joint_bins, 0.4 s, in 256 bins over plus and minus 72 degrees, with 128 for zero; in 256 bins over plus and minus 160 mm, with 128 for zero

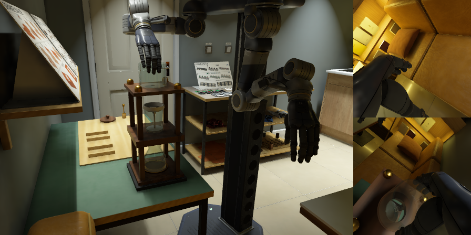R joints 25 92 -81 94 99 -62 -12, 443 43 432, 1 0 -100, 19 98 1, 96, tips 15 -8 123, 22 108 122, 4 102 126, -12 99 121, -28 100 105. L joints 83 -6 -7 123 17 -84 -27, 223 481 237, 0 0 -100, -70 -72 0, 96, tips 15 12 123, 21 -106 124, 4 -106 125, -13 -107 122, -28 -104 102. Torso joints 765. Base. Camera 853 857 547, -51 -80 -32, -85 53 0

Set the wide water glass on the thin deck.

128 128 128 128 128 128 128 255 130 116 127 129 146 122 127 142 127 128 131 128 128 131 126 128 128 128 128 128 128 128 255 128 128 128 128 128 128 128 128 128 128 128 128 128 128 128 128 128 128 128
